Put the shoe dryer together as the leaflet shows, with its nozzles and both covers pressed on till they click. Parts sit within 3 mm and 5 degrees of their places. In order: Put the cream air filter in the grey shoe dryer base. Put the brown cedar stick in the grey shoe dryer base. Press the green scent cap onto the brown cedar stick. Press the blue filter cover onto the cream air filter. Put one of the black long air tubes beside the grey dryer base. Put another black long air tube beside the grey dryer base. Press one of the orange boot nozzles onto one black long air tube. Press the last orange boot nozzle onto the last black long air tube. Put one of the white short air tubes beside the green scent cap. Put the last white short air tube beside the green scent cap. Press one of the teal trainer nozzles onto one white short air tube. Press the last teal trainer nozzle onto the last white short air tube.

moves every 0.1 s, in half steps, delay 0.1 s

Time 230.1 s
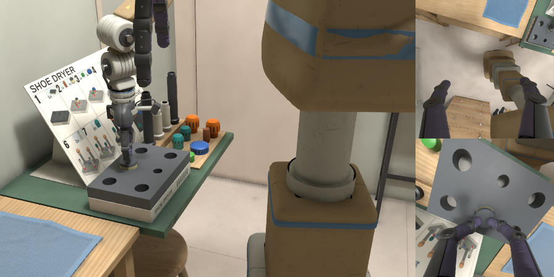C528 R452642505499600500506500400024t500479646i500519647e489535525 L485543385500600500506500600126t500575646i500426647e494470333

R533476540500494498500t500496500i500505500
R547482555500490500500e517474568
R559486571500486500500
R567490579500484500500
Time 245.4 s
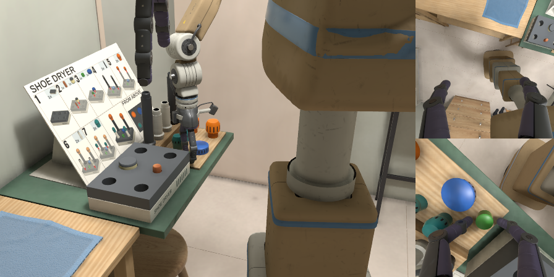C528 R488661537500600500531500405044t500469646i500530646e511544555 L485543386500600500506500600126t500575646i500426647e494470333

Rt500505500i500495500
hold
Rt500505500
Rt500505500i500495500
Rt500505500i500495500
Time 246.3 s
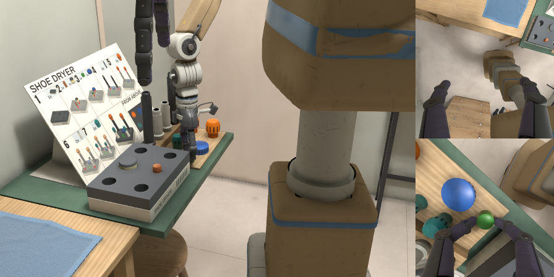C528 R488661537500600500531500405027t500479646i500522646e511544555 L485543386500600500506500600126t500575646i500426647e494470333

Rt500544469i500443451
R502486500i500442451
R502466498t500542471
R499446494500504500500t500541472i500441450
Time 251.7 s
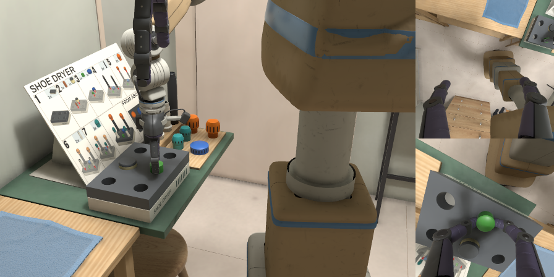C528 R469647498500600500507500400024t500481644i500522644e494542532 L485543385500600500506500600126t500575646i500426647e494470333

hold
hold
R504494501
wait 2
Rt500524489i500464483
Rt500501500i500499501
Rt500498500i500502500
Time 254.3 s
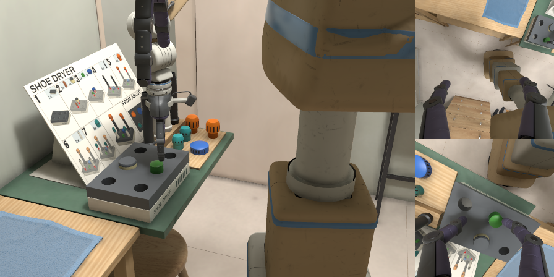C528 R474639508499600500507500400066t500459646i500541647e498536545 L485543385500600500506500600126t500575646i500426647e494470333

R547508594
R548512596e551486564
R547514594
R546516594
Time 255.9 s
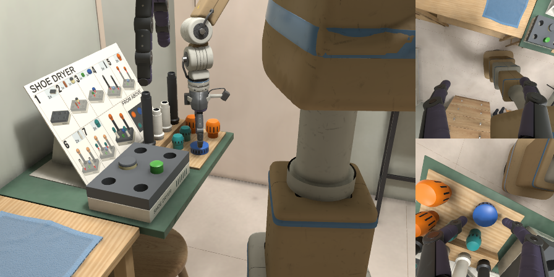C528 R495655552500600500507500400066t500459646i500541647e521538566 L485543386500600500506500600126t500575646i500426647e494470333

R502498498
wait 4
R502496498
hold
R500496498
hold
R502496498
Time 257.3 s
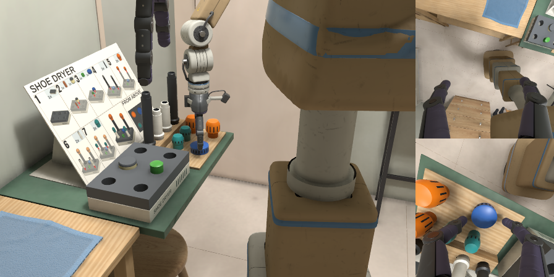C528 R495658551500600500507500400066t500459646i500541647e520540564 L486543386500600500506500600126t500575646i500426647e494470333

R502518500
R502508498
hold
hold
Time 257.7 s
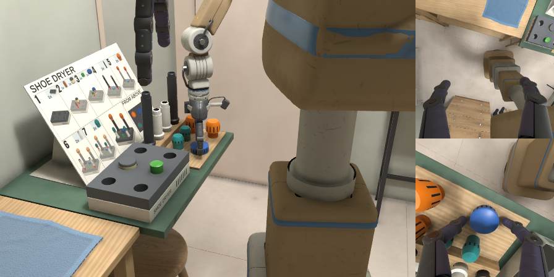C528 R495661551500600500507500400066t500459646i500541647e520542562 L485543386500600500506500600126t500575646i500426647e494470333

hold
Rt500505500i500495500
hold
Rt500505500i500495500
Rt500505500i500495500
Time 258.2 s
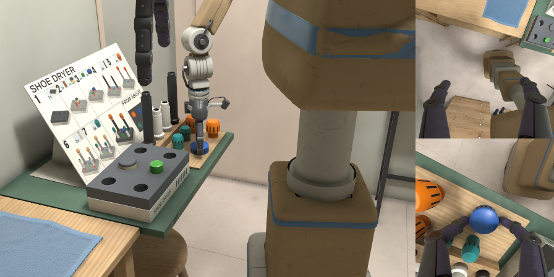C528 R495661551500600500507500400057t500463647i500537647e520542563 L485543386500600500506500600126t500575646i500426647e494470333

Rt500506500i500495500
Rt500506500i500495500
Rt500510498i500486497
Rt500528489i500458483
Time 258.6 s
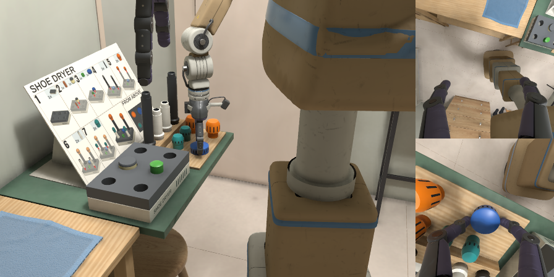C528 R495661551500600500507500400051t500467647i500534647e520542563 L485543386500600500506500600126t500575646i500426647e494470333

Rt500544477i500440462
Rt500547473i500436455
R502494500t500547474i500435454
R500476498t500546474e493482508
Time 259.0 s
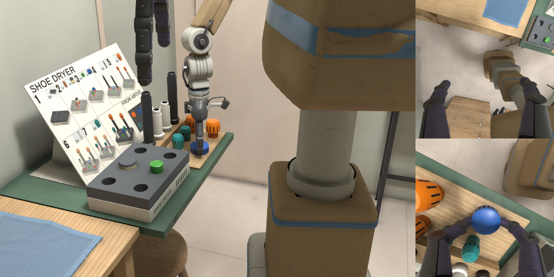C528 R495661551500600500507500400047t500471645i500534646e520542563 L485543386500600500506500600126t500575646i500426647e494470333

R497456495t500545475
R486446483
R475444471
R459444454
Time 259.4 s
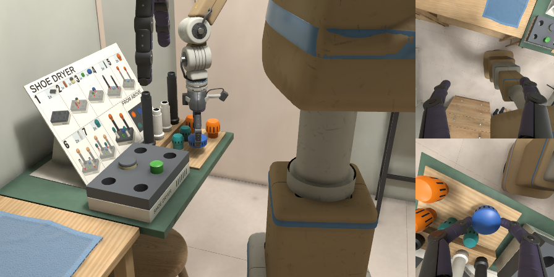C528 R492652548499600500507500400047t500471645i500534646e519536565 L486543386500600500506500600126t500575646i500426647e494470333

R448446442
R437450430
R432456425
R430464423
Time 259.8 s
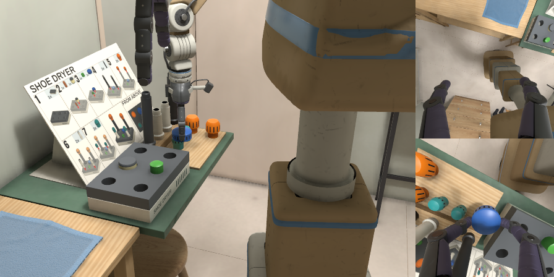C528 R479642535499600500507500400047t500471645i500534646e510533560 L485543386500600500506500600126t500575646i500426647e494470333

R432468423
R432472423
R432474425e440492425
R440482431
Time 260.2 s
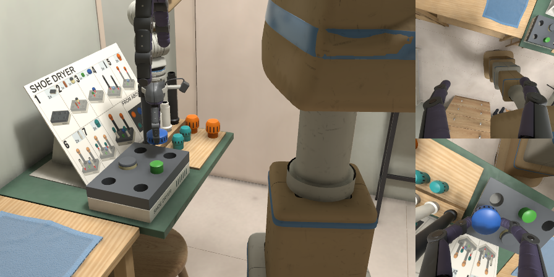C528 R465637519500600500507500400047t500471645i500534646e498533547 L485543386500600500506500600126t500575646i500426647e494470333

R443486435
R453492445
R461496455
R470506468
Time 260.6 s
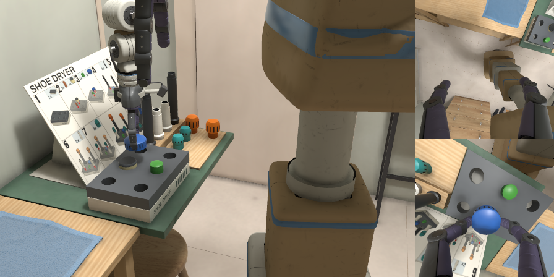C528 R454635508500600500507500400047t500471645i500534646e490533532 L485543385500600500506500600126t500575646i500426647e494470333

R481514478
R491516488
R497516495
R502512500
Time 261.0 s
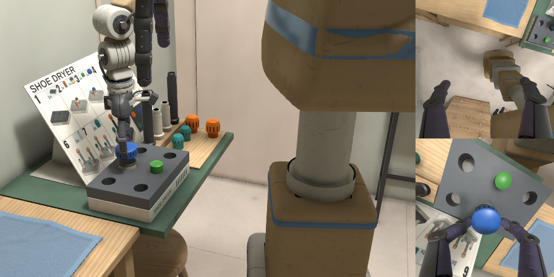C528 R450639504500600500507500400047t500471645i500534646e489536525 L485543385500600500506500600126t500575646i500426647e494470333

R504508501
hold
hold
hold
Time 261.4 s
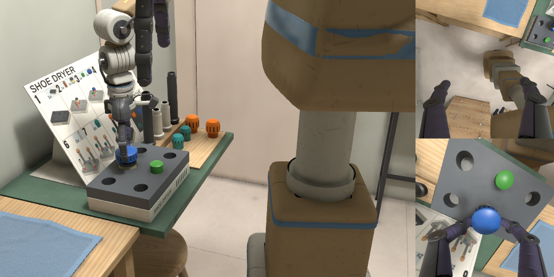C528 R450640504500600500507500400047t500471645i500534646e489537524 L485543385500600500506500600126t500575646i500426647e494470333

hold
hold
R504498501
hold
R504496501
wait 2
R503504503
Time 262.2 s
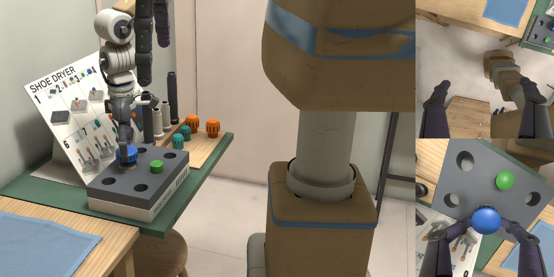C528 R450640504500600500507500400047t500471645i500534646e489537525 L485543385500600500506500600126t500575646i500426647e494470333

R503510503
R503514503
R505514503
R504508501
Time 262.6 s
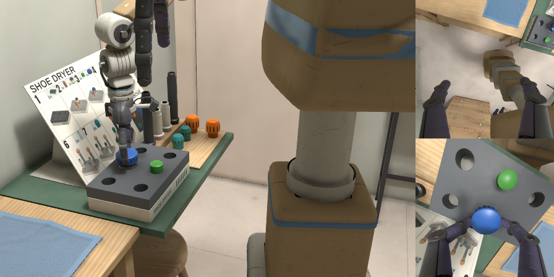C528 R450643505500600500507500400047t500471645i500534646e490539523 L485543385500600500506500600126t500575646i500426647e494470333

hold
hold
hold
R502506502
R502514502
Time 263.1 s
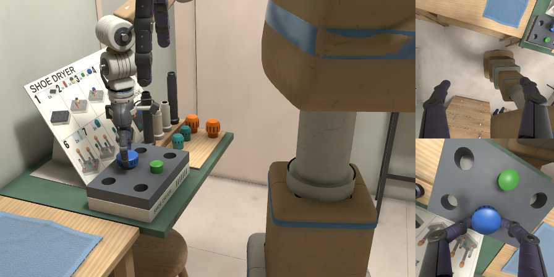C528 R450644505500600500507500400047t500471645i500534646e490540522 L485543385500600500506500600126t500575646i500426647e494470333

R504518499
R504516499i500435453
R504522499
R504528501t500546474i500436456
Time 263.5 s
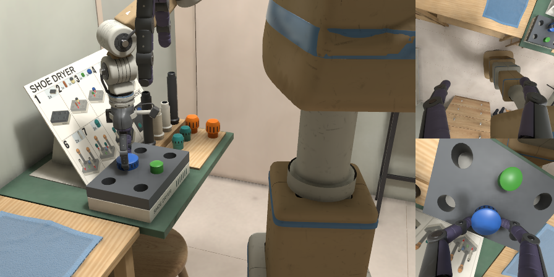C528 R450647505500600500507500400047t500470644i500533644e490542518 L486543385500600500506500600126t500575646i500426647e494470333

hold
Ri500437460
R505504503
R505492503500500500500
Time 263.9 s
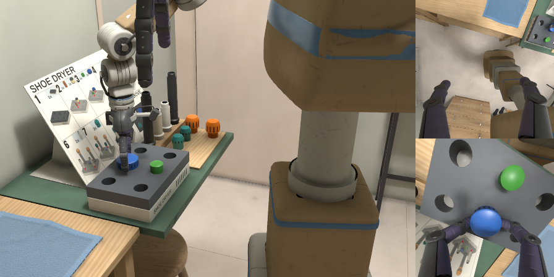C528 R450648505500600500507500400047t500470644i500533644e490543517 L486543385500600500506500600126t500575646i500426647e494470333

R505490503
hold
Rt500546475i500436458
R504492501
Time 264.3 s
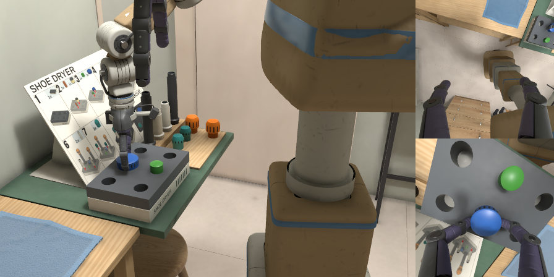C528 R450647505500600499508500400047t500470644i500533644e490542519 L485543386500600500506500600126t500575646i500426647e494470333

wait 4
Rt500526491i500461486
Rt500499500i500499501
Rt500498500i500502500
Rt500496500i500503500
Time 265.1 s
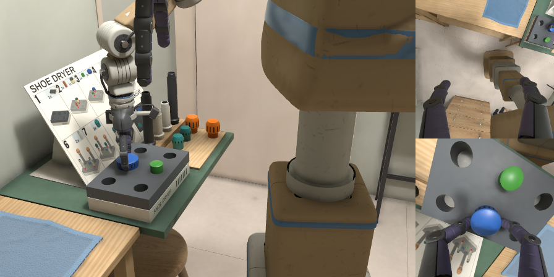C528 R450647505500600499507500400051t500468644i500536646e490542520 L485543385500600500506500600126t500575646i500426647e494470333

Rt500492500i500505500
Rt500491501i500506500
Ri500504501
Rt500497501i500501501
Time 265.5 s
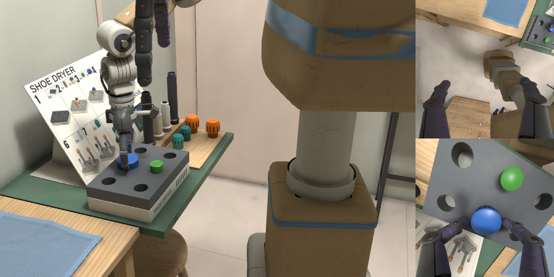C528 R450647505500600500507500400066t500459645i500541646e490542520 L485543385500600500506500600126t500575646i500426647e494470333

R504490501
R504478501t500500501
R504470501
R504468499
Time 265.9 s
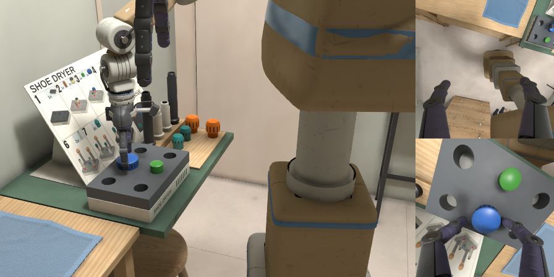C528 R450644505499600500507500400066t500458646i500541646e490539523 L485543385500600500506500600126t500575646i500426647e494470333

R504474499
hold
R504494501
hold
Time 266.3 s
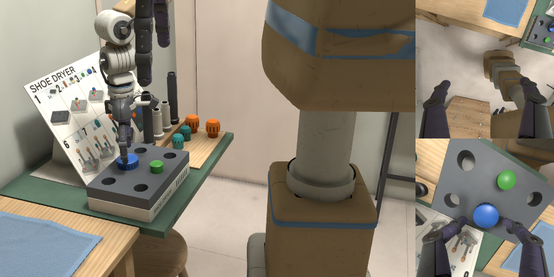C528 R450641505500600500507500400066t500459646i500541646e489537525 L485543385500600500506500600126t500575646i500426647e494470333

hold
R503478505t500512500i500488500
R505456511
R508438527t500502500i500497500
R512428544t500509498i500486497
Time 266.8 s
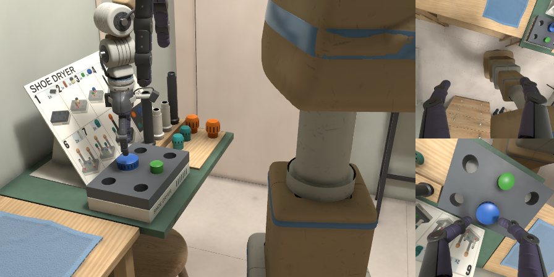C528 R451633508499600500507500400047t500468646i500532647e490533531 L485543385500600500506500600126t500575646i500426647e494470333

R515428560t500504499i500495499
R516430572t500513497i500483496e519450566
R518434580t500499501i500503502e525450564
R519440584i500505502
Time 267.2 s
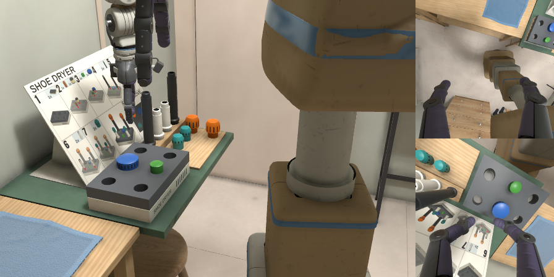C528 R454619522499600500507500400028t500476644i500521644e494522547 L485543386500600500506500600126t500575646i500426647e494470333

R518448582
R517454576
R515462566t500499500
R513470561
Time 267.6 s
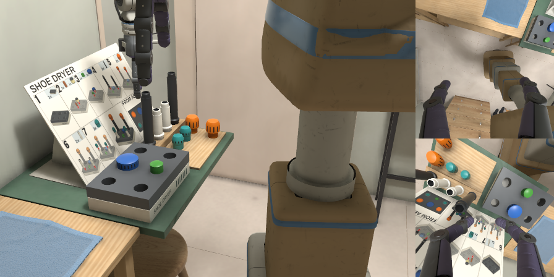C528 R457610538499600500507500400040t500471646i500528647e502516557 L485543386500600500506500600126t500575646i500426647e494470333

R511482551
R511492543
R508504529
R506514517
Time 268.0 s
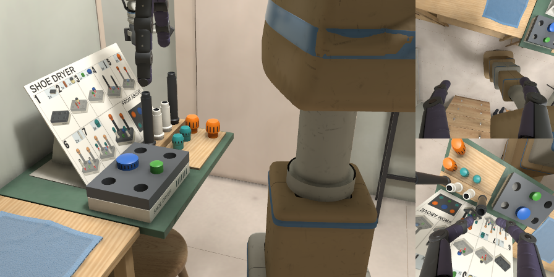C528 R459608548500600500507500400041t500471646i500528647e505515561 L485543386500600500506500600126t500575646i500426647e494470333

R504518509
R504518501
R503512497
R502506498
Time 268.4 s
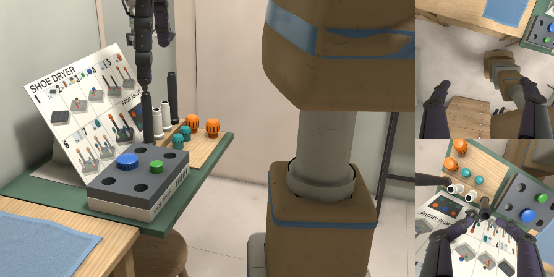C528 R459612549500600500507500400041t500471646i500528647e505517561 L485543386500600500506500600126t500575646i500426647e494470333

hold
hold
R503498497
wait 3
R502496498
hold
hold
R503496497
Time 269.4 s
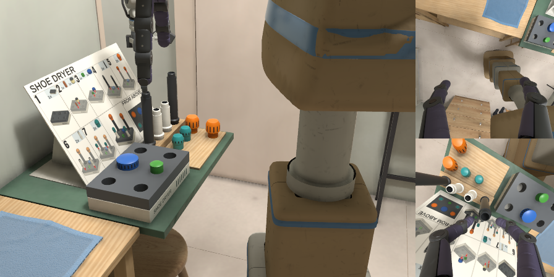C528 R459613549500600500507500400041t500471646i500528647e505517560 L485543386500600500506500600126t500575646i500426647e494470333

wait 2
R502512498
R502528498
R503538497
R504538499
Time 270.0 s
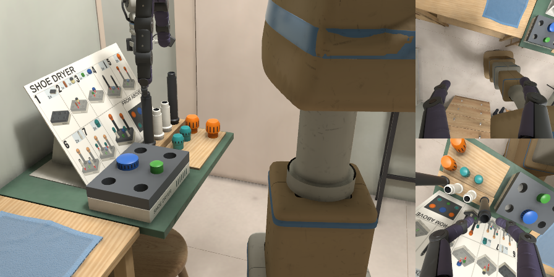C528 R459617549500600500507500400041t500471646i500528647e504520559 L485543386500600500506500600126t500575646i500426647e494470333

R502530500
R502518498
R502506498
hold
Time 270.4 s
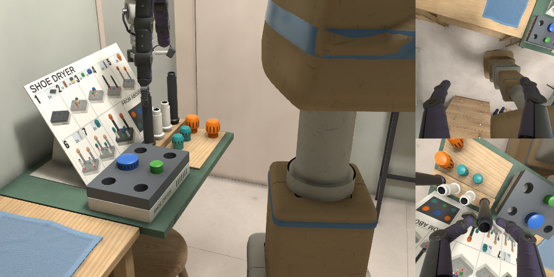C528 R459623549500600500507500400041t500471646i500528647e503523558 L485543386500600500506500600126t500575646i500426647e494470333

hold
hold
Rt500505500i500495500
hold
Rt500505500i500495500
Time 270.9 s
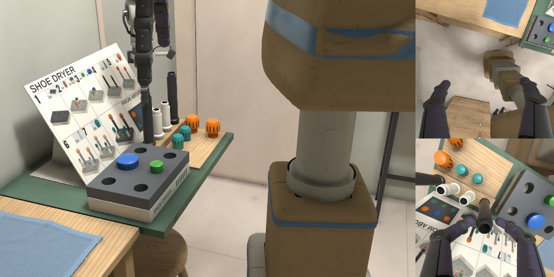C528 R459624549500600500507500400034t500475646i500525647e503523558 L485543386500600500506500600126t500575646i500426647e494470333

Rt500505500i500495500
Rt500505500i500495500
Rt500505500i500495500
Rt500504498i500492497
Rt500512495i500480492
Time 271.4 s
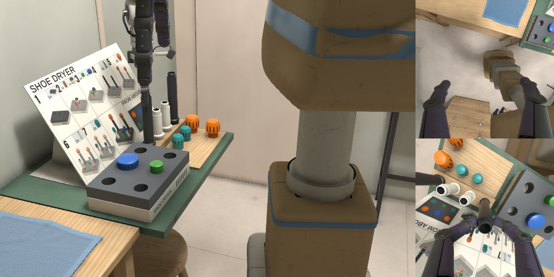C528 R459624549500600500507500400027t500479647i500522647e503523558 L485543386500600500506500600126t500575646i500426647e494470333

Rt500520491i500470486
Rt500521491i500469486
R503484497t500521491i500469486
R503464497
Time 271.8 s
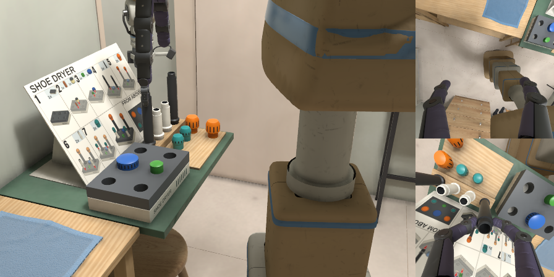C528 R459624549500600500507500400024t500480645i500520646e504523558 L485543386500600500506500600126t500575646i500426647e494470333

R501446496
R500434490e499462506
R498434480e489460498
R495438466e486466491
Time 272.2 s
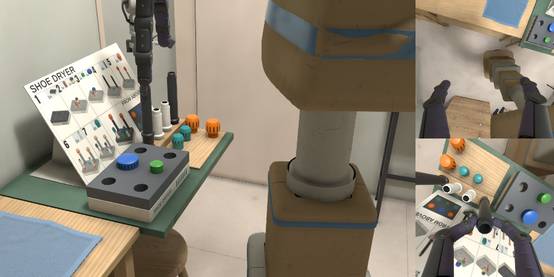C528 R458612547499600500507500400024t500480645i500520646e504516560 L485543386500600500506500600126t500575646i500426647e494470333

R488446447
R484450428e464472467
R481458414e454464451 Le498502502
R479466404e450468441
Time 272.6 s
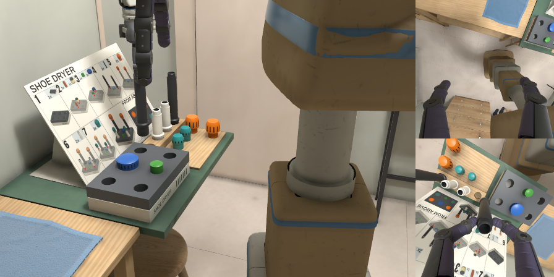C528 R455602536499600500507500400024t500480645i500520646e499509555 L485543386500600500506500600126t500575646i500426647e494470333

R476474399e449478429 Le498502500
R475484397e452486423
R477492398e457498417
R476490401e462500414
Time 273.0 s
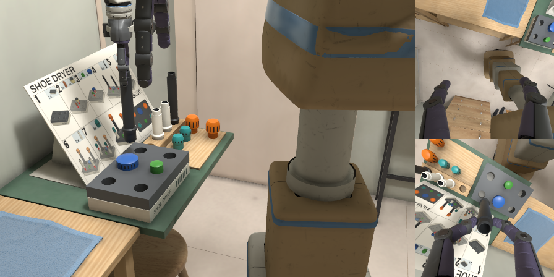C528 R450598515500600500507500400024t500480645i500520646e489505540 L485543386500600500506500600126t500575646i500426647e494470333

R479500406
R480502412
R483506424
R486512438
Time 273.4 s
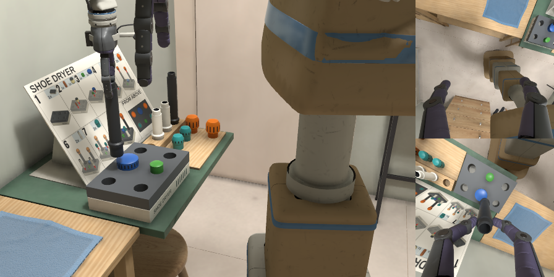C528 R444599495500600500507500400024t500480645i500520646e483507524 L485543385500600500506500600126t500575646i500426647e495471333

R490516453
R495518468
R498518480
R500518492
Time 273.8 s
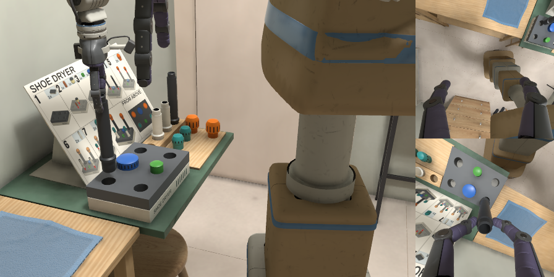C528 R442602486500600500507500400024t500480645i500520646e482511515 L485543385500600500506500600126t500575646i500426647e495471333

R502516500
R503510503
R505504503
hold
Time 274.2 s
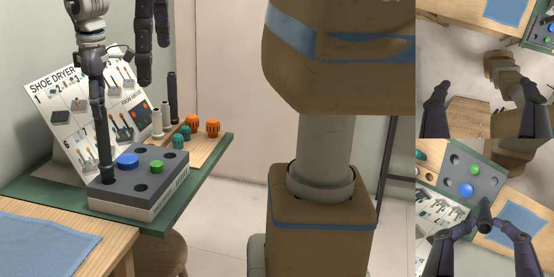C528 R441606485500600500507500400024t500480645i500520646e482513514 L485543385500600500506500600126t500575646i500426647e495471333

hold
hold
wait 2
R505498503
hold
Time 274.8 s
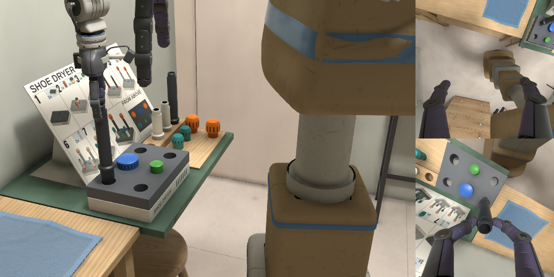C528 R442606486500600500507500400024t500480645i500520646e482513515 L485543385500600500506500600126t500575646i500426647e495471333

hold
R503496503
hold
R502498502
R504504501
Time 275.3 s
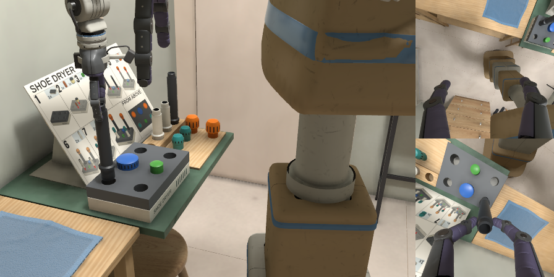C528 R442606486500600500507500400024t500480645i500520646e482513515 L485543385500600500506500600126t500575646i500426647e495471333

R504510501
R502512502
R502512500
R504508501
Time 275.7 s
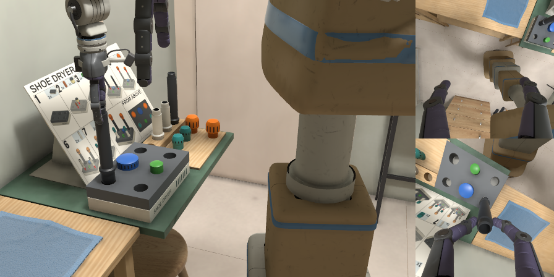C528 R441609486500600500507500400024t500480645i500520646e482515514 L485543385500600500506500600126t500575646i500426647e495471333

hold
hold
hold
R502508500
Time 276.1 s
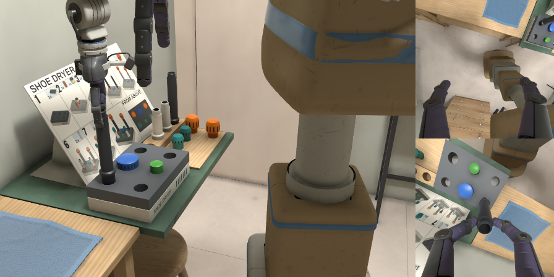C528 R442610486500600500507500400024t500480645i500520646e482515514 L485543385500600500506500600126t500575646i500426647e495471333

R502520500
R504524501
R504520501
R504514501
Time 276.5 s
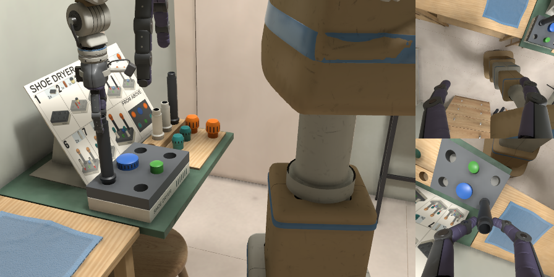C528 R442615486500600500507500400024t500480645i500520646e482519512 L485543385500600500506500600126t500575646i500426647e495471333

R502506502
R504502501
hold
hold
